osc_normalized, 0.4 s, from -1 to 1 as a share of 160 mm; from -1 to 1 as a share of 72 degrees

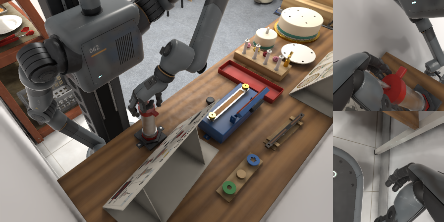R 96 -216 371, -47 5 -88, 69 -61 -40, 66, tips 16 5 124, 27 88 125, 6 88 125, -13 40 67. L 318 -27 984, 2 -2 -100, 33 94 -1, 67, tips 17 -5 124, 27 -88 125, 6 -88 125, -13 -40 66. Base. Camera 764 -356 1621, -47 44 -77, 70 71 -2

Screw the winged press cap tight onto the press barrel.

[0.000, 0.000, 0.000, 0.000, 0.000, 0.000, -0.39, 0.000, 0.000, 0.000, 0.000, 0.000, 0.000, 0.000, 0.000, 0.000, 0.000, 0.000, 0.000, -0.004, -0.003, -0.002, 0.000, 0.000, 0.000, -0.29, -0.001, -0.023, 0.000, -0.002, 0.020, 0.000, 0.000, 0.026, 0.000, 0.000, 0.000, 0.000, 0.000, 0.000, 0.000]
